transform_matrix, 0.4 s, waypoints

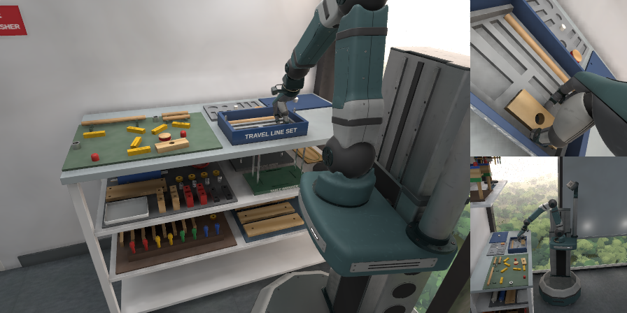R 117 -426 35, -11 18 -98, 23 -95 -21, 28, tips 15 16 124, 15 73 126, 6 45 63. Base. Camera 378 573 460, -7 -87 -49, -100 8 1
matrix: 0.968 0.225 -0.110 0.117 0.243 -0.952 0.184 -0.426 -0.063 -0.205 -0.977 0.035; gripper: 0.028; thumb: 0.015 0.016 0.124; index: 0.015 0.073 0.126; middle: 0.006 0.045 0.063
base: 0.000 0.000 0.000

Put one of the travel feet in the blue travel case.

matrix: 0.968 0.224 -0.112 0.118 0.242 -0.952 0.185 -0.427 -0.065 -0.206 -0.976 0.044; gripper: 0.029; thumb: 0.015 0.017 0.124; index: 0.015 0.077 0.125
